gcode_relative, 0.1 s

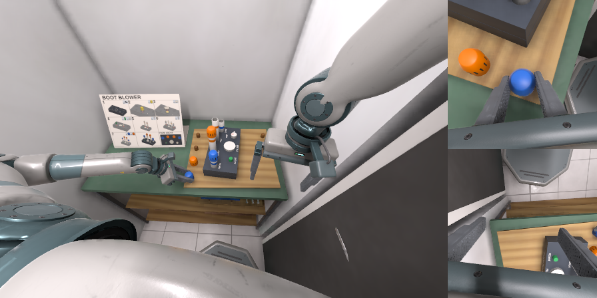R 353 -74 327, 0 0 -100, 0 100 0, 128. L 436 284 33, 34 -42 -84, -76 -64 1, 43. Camera 127 22 707, 61 16 -78, 26 -97 0

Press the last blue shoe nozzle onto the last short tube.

T2 G91 G1 X1.2 Y0.7 Z11.9 A0.0 B0.0 C0.8 S32.4
